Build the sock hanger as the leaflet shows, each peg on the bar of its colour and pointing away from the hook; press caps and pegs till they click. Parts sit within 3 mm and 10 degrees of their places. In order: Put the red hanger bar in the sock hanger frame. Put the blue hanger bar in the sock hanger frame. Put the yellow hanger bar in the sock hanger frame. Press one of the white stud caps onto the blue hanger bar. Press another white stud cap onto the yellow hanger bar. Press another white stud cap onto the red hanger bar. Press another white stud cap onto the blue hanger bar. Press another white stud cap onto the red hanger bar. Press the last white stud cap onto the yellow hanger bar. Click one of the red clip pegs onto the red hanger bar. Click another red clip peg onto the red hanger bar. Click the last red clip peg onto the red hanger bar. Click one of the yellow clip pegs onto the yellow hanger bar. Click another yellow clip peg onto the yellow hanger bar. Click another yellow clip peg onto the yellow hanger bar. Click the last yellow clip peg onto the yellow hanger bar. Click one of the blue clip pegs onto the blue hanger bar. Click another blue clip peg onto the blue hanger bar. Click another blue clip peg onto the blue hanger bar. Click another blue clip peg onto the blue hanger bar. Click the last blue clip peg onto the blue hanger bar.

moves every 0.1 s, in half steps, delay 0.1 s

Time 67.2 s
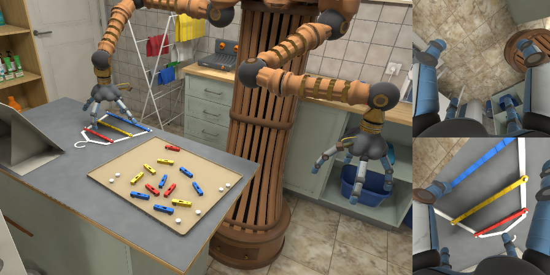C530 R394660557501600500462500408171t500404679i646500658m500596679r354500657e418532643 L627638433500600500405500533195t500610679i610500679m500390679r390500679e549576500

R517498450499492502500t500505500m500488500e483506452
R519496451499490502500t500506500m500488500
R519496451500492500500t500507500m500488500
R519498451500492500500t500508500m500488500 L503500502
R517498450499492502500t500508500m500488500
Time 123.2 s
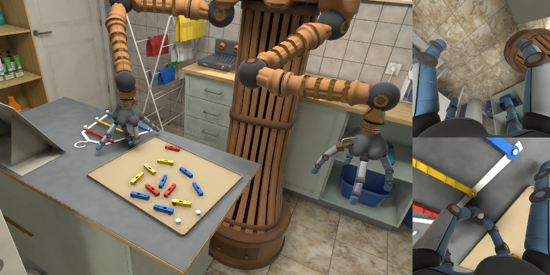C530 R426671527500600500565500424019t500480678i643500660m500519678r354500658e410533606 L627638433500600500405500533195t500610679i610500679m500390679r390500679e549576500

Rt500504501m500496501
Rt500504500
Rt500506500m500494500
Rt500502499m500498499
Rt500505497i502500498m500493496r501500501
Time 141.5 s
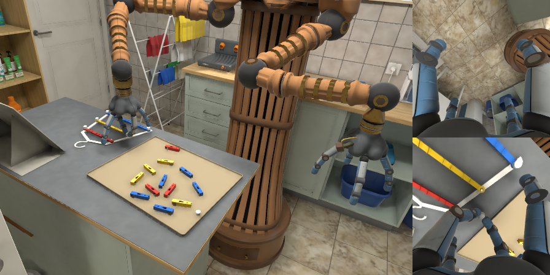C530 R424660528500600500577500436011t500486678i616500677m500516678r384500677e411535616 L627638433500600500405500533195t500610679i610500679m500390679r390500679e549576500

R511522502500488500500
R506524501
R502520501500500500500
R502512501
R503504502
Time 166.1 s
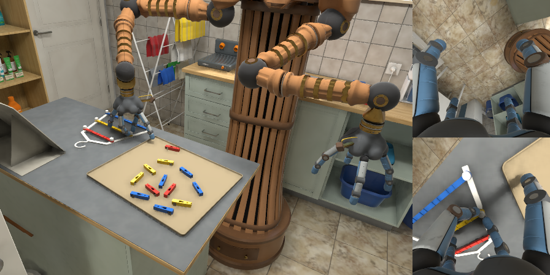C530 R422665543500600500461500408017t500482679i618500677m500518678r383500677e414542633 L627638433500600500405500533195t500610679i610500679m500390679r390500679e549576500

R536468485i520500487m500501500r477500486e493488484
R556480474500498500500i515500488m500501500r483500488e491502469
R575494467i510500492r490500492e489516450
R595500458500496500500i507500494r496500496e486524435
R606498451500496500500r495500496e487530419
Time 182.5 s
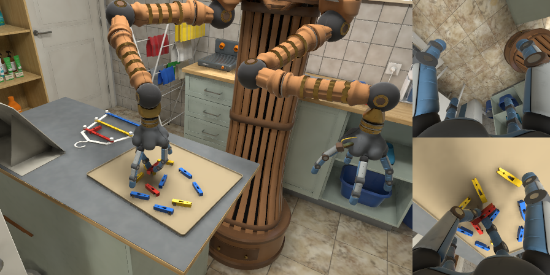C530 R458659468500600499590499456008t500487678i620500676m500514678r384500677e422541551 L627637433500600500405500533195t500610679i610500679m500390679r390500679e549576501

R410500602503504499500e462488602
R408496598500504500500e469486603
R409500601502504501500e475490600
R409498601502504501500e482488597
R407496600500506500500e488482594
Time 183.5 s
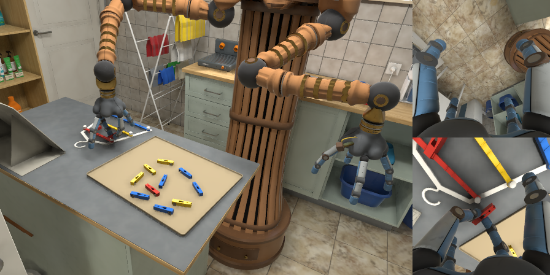C530 R406659524500600500586500449008t500487678i620500676m500514678r384500677e410532609 L627637433500600500405500533195t500610679i610500679m500390679r390500679e549576500

R427500582502504501500
R440498566
R456504548
R473512532500502500500
R486518519e499516502
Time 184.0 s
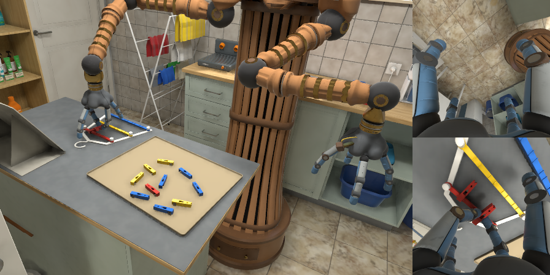C530 R389661542500600500585500447008t500487678i620500676m500514678r384500677e412531625 L627638433500600500405500533195t500610679i610500679m500390679r390500679e549576500

R496520510e497516493
R501516503501500503500e497514489
R503510502e497510489
R504504500
hold
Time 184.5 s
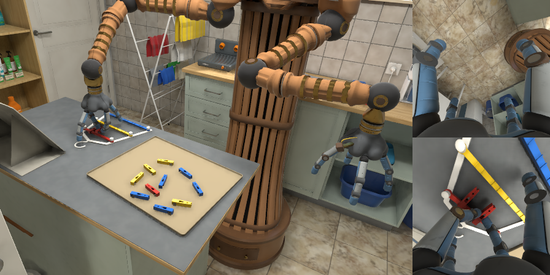C530 R387665544500600500584500446008t500487678i620500676m500514678r384500677e412534626 L627637433500600500405500533195t500610679i610500679m500390679r390500679e549576500

hold
hold
R502496501
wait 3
R502502501
R501506503498502499500
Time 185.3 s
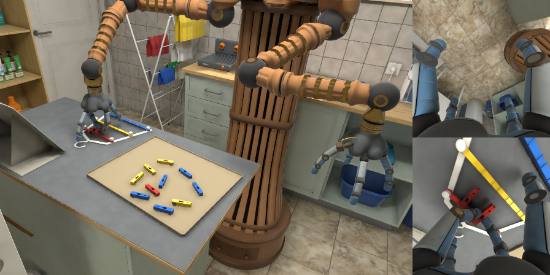C530 R387666544500600500584500446008t500487678i620500676m500514678r384500677e412534626 L627638433500600500405500533195t500610679i610500679m500390679r390500679e549576500

R502510501
R502510501
R503510502
R502508501
R502506501
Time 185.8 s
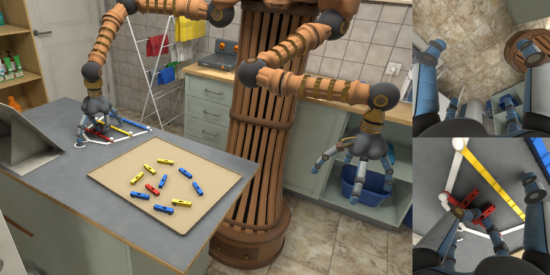C530 R387669544501600500584499445008t500487678i620500676m500514678r384500677e412537626 L627638433500600500405500533195t500610679i610500679m500390679r390500679e549576500

R502506501
R503504502
R503504502
hold
hold
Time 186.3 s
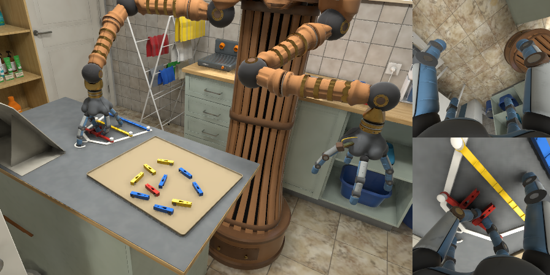C530 R387670544500600500584500445008t500487678i620500676m500514678r384500677e412538625 L627638433500600500405500533195t500610679i610500679m500390679r390500679e549576500

R502500501t500511493i499500500m500484490
R502498501t500504498m500494497
R502496501t500499500i501500500m500501500
Rt500499500i501500500m500501500
R503494502t500498500m500501500
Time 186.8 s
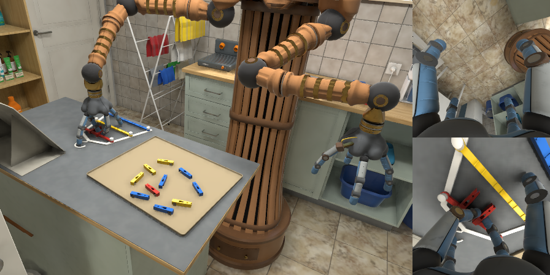C530 R387670544500600500584500445011t500486678i620500675m500516679r384500677e412538625 L627638433500600500405500533195t500610679i610500679m500390679r390500679e549576500

R504490500t500498500m500502500
R504474500t500497499m500502499e498486492
R507458497500502500500e500470493
R513452487500508500500t500498500i506500497m500501500r493500497e499472490
R525458475500514500500t500498501i514500491m500501501r484500491
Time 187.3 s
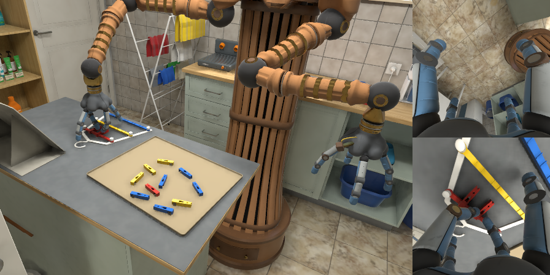C530 R388664543500600500583500444017t500482678i620500676m500518678r384500677e412534626 L627638433500600500405500533195t500610679i610500679m500390679r390500679e549575500

R533472459502522501500i518500488m500502501r483500491
R549492444500530500500i516500488r484500490
R562498423500538500500i512500490r486500490e489510434
R571498412500544500500i508500493r488500491e490508418
R577498407500548500500r491500493e492510410
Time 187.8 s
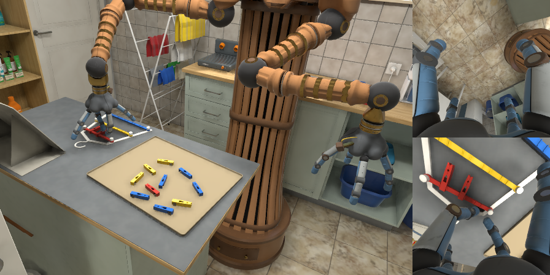C530 R400659527500600500564500423020t500481678i642500661m500520679r361500663e411531616 L627637433500600500405500533195t500610679i610500679m500390679r390500679e549575500

R580498406500550500500t500499500i503500498e496516405
R581496404500550500500e499522407
R579496403498552499500e505520402
R579498403498552499500
R579498403500550500500
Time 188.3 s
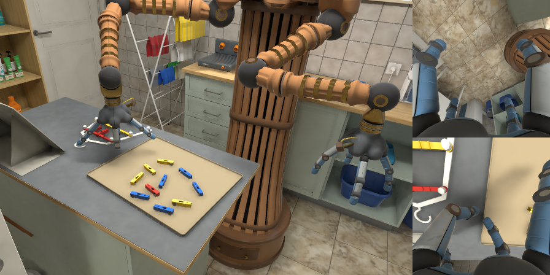C530 R421659500500600500520500402021t500480678i646500658m500520679r354500658e410534592 L627638433500600500405500533195t500610679i610500679m500390679r390500679e549576500

R580496402500550500500e520524397
R582498403499550502500e525522395
R581498404497550501500e531520397
R580498406498550499500
R577496407498550499500
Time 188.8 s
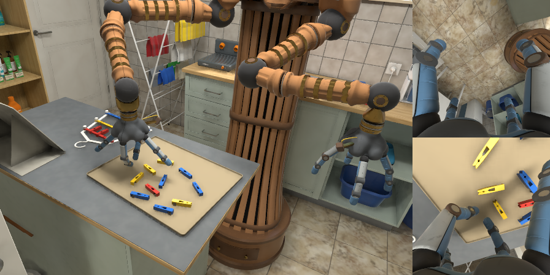C530 R442660473500600501471501404021t500480678i646500658m500520679r354500658e416539564 L627638433500600500405500533195t500610679i610500679m500390679r390500679e549575501

R574496412499546502500e545524410
R565498423499540502500e546520415
R555498435497534501500e542518429
R540498454497524501500e530512455
R525496471497516501500
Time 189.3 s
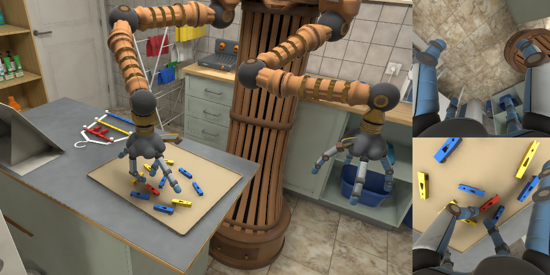C530 R459659451500600501437501423021t500480678i646500658m500520679r354500658e427544541 L627638433500600500405500533195t500610679i610500679m500390679r390500679e549576501

R516502486498508499500
R508506495
R503506499499500502500
R503504499
R504502500
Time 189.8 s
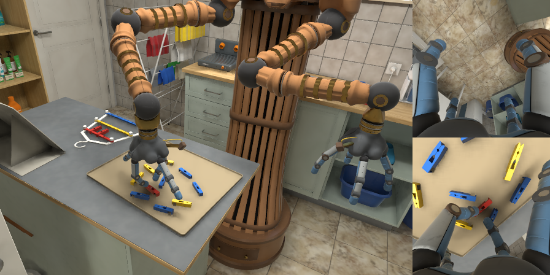C530 R462661448500600500433500426021t500480678i646500658m500520679r354500658e430546537 L627638433500600500405500533195t500610679i610500679m500390679r390500679e549575501

hold
hold
R501496503
hold
hold
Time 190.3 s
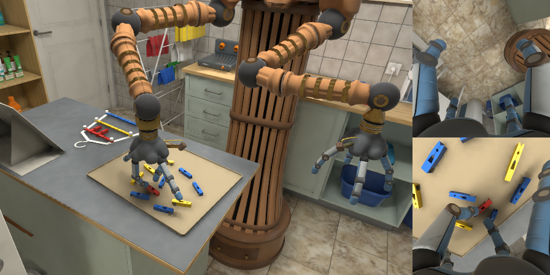C530 R462661448500600500433500426021t500480678i646500658m500520679r354500658e430546537 L627638433500600500405500533195t500610679i610500679m500390679r390500679e549575501

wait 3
R509506496
R516514493
R513518494
R509518496
R506520499
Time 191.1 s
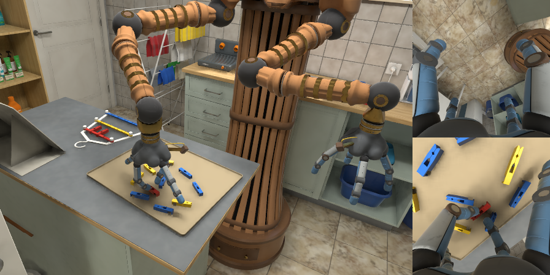C530 R464664446500600500433500426021t500480678i646500658m500520679r354500658e431548535 L627638433500600500405500533195t500610679i610500679m500390679r390500679e549575501

R503522502e510516487
R501518503
R502508501
R502502501
R503500502
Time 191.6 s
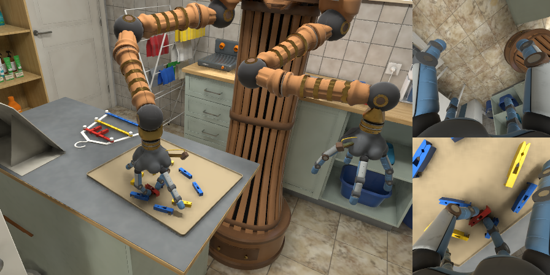C530 R464669446500600500433500426021t500480678i646500658m500520679r354500658e433551534 L627638433500600500405500533195t500610679i610500679m500390679r390500679e549576501

hold
Rt500502500m500498500
Rt500504500m500495500
hold
Rt500504500m500495500
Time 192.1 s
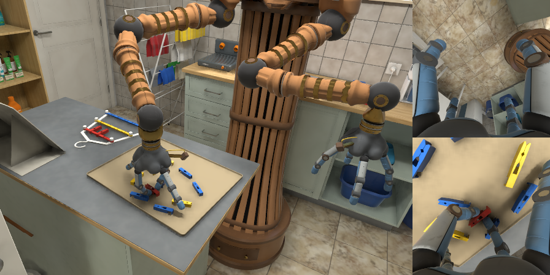C530 R464670446500600500433500426016t500482678i646500658m500518679r354500658e433551534 L627638433500600500405500533195t500610679i610500679m500390679r390500679e549576501

Rt500504500m500495500
Rt500502500m500499500
Rt500505497i499500501m500492495r501500501
Rt500511493i495500504m500483489r505500504
Rt500515490i491500507m500477484r509500507
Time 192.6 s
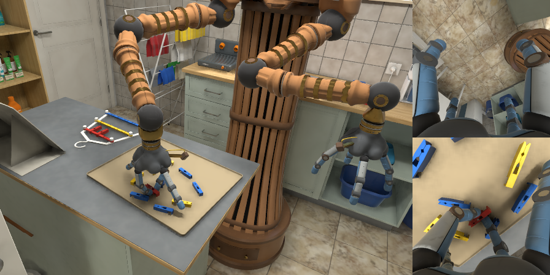C530 R464670446500600500433500426010t500485679i645500658m500514679r355500658e433551534 L627638433500600500405500533195t500610679i610500679m500390679r390500679e549576501

Ri492500507m500478486r508500507
Ri492500506r508500506
Ri492500506r508500506
Ri492500506r508500506
R502494501i492500505r508500505
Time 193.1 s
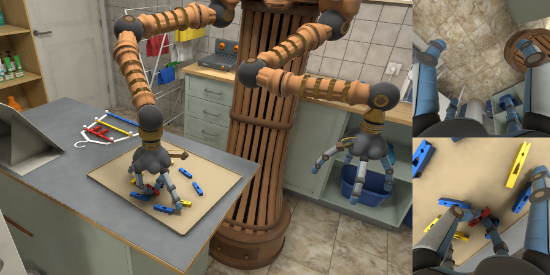C530 R464670446500600500433500426008t500486678i633500668m500513678r367500668e433551534 L627638433500600500405500533195t500610679i610500679m500390679r390500679e549576501

R501478503500502500500
R499460506i498500501r502500501
R492452516500506500500i496500502r504500502
R484456530500512500500e482474522
R469474546500520500500e473474540
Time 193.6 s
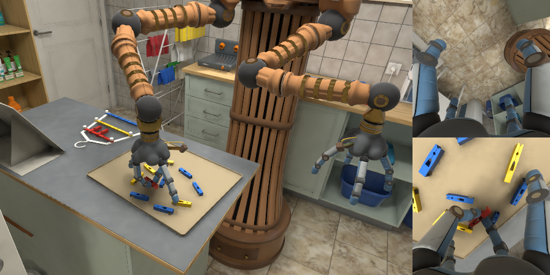C530 R462662448500600500430500429008t500486678i625500673m500513678r375500673e430547537 L627638433500600500405500533195t500610679i610500679m500390679r390500679e549576501

R455490564500528500500i496500502r504500502e466486554
R442498582501536498500e460490567
R433500595501542498500
R429498602500544500500i497500501r503500501
R425496604502546501500e462486594
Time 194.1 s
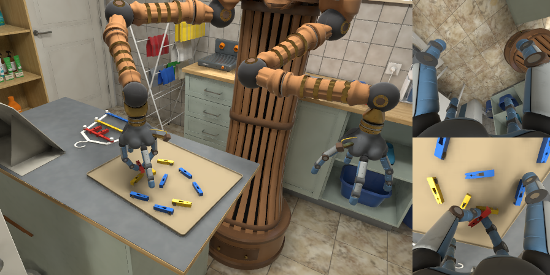C530 R447660469500600499411500455008t500486678i620500675m500513678r380500675e419541555 L627638433500600500405500533195t500610679i610500679m500390679r390500679e549576501

R426498607503546499500e469488594
R425498604501546498500i497500501r503500501e473490599
R425498604500546500500e479488598 Le500498500
R426498607502546501500e485486599
R426498607502546501500e491490598
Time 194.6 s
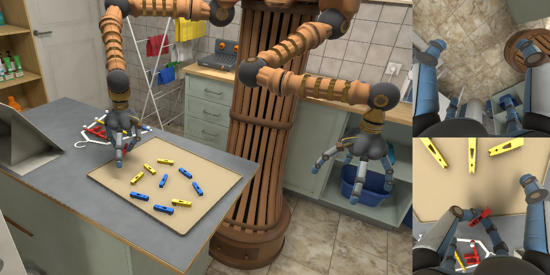C530 R426660498500600500400500498008t500486678i616500677m500513678r384500677e411536585 L627638433500600500405500533195t500610679i610500679m500390679r390500679e549575501

R425498604500546500500e496492597
R426498603501544498500e500492590
R431498599503542499500e504492580
R440496585502538501500e506498570
R452500569502532501500e506500551
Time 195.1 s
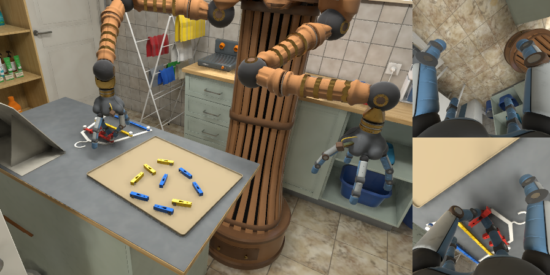C530 R406660526501600500408500540008t500486678i616500677m500513678r384500677e410532612 L627637433500600500405500533195t500610679i610500679m500390679r390500679e549575500

R465506552502522501500
R476512535502514501500
R488518519500508500500
R496520510499504502500
R502516504
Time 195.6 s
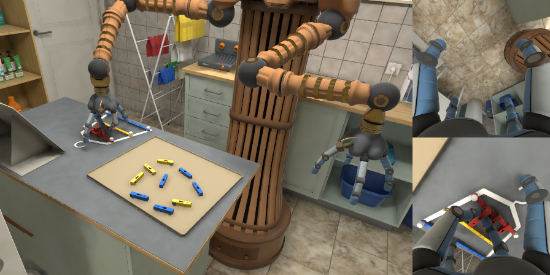C530 R398663537501600500416501554008t500486678i616500677m500513678r384500677e412534623 L627638433500600500405500533195t500610679i610500679m500390679r390500679e549575500

R503510502
hold
hold
hold
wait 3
R503502499
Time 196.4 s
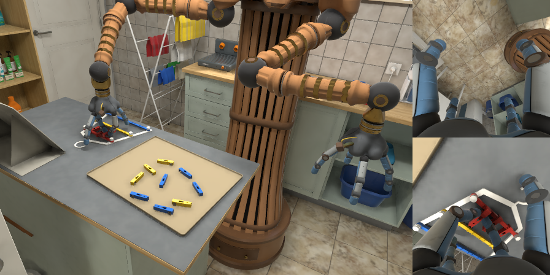C530 R398665537500600500416500554008t500486678i616500677m500513678r384500677e412536623 L627638433500600500405500533195t500610679i610500679m500390679r390500679e549575500

R503508499500498500500
R503510499
R502510501
R503510502e497510489
R503510502e496510491
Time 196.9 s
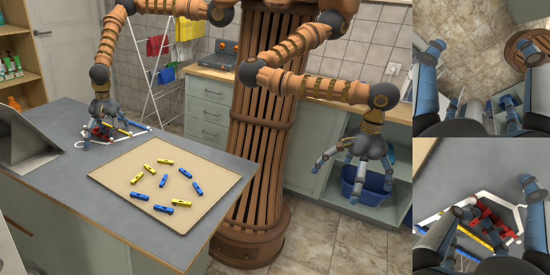C530 R398668537500600500416500554008t500486678i616500677m500513678r384500677e411538622 L627638433500600500405500533195t500610679i610500679m500390679r390500679e549575500

R503508502e498510492
R503508502e499508490
R502504501e498506492
R502504501
hold
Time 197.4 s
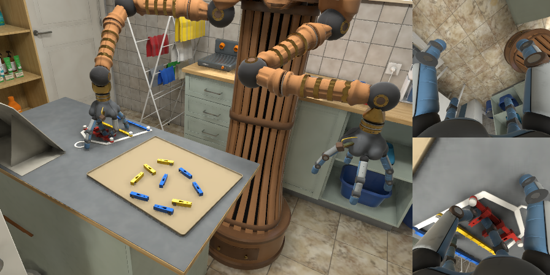C530 R398670537500600500416500554008t500486677i616500677m500513678r384500677e411539621 L627638433500600500405500533195t500610679i610500679m500390679r390500679e549575500

hold
R503500499t500507496m500489494
R503498499t500500501m500499500
R504498500t500499500m500501500
R503496502t500499500m500501500
R503494502t500498499m500502499
